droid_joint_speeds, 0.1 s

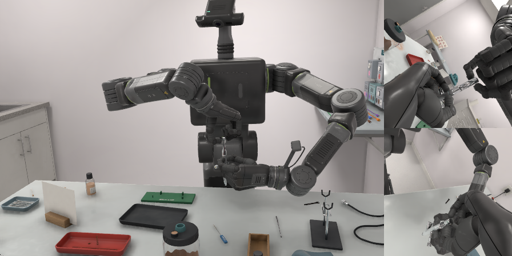R joints 90 24 -79 75 127 -86 -67, 445 -30 223, -7 6 -100, -51 86 9, 8, tips 17 31 106, 18 63 108, 6 43 74, -10 40 66, -21 40 59. L joints 79 27 -115 75 -146 -58 -38, 437 -40 176, -65 -73 21, -75 67 2, 0, tips 18 -36 106, 19 -55 108, 7 -45 62, -11 -43 55, -23 -42 51. Torso joints 368. Base. Camera 1377 -71 502, -97 -5 -24, -4 100 -4

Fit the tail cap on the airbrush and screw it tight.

[0.14, -0.76, -0.15, -1.02, 0.10, -1.33, -1.68, 0.92, 0.000, 0.000, 0.000, 0.000, 0.000, 0.000, 0.000, 0.000, 0.000, 0.000, 0.000, 0.000, 0.000, 0.000, 0.000, 0.03, 0.02, 0.00, 0.04, 0.00, 0.02, 0.01, 1.00, 0.000, 0.000, 0.000, 0.000, 0.000, 0.000, 0.000, 0.000, 0.000, 0.000, 0.000, 0.000, 0.000, 0.000, 0.000, -0.013, 0.000, 0.000, 0.00]
